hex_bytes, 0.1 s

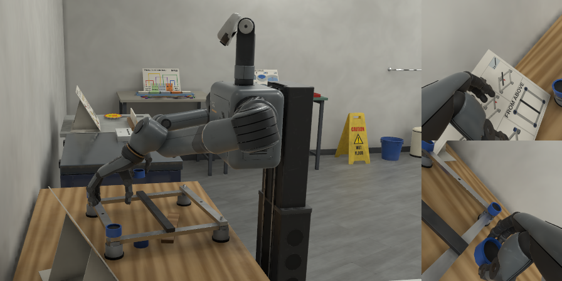R -281 565 1897, 0 100 0, -85 0 -52, 44, tips 17 19 123, 27 80 125, 6 80 125, -15 73 121. L -262 456 1257, 0 100 -1, 100 0 -1, 69, tips 16 -4 123, 27 -89 125, 6 -90 125, -16 -90 121. Base. Camera 712, 1 22 98, 100 -3 0

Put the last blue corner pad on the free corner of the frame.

800800800800800800B2380080080080080080080080080080080080086E81182A8027FC7F1471800800800800800800800800800800800800800800800
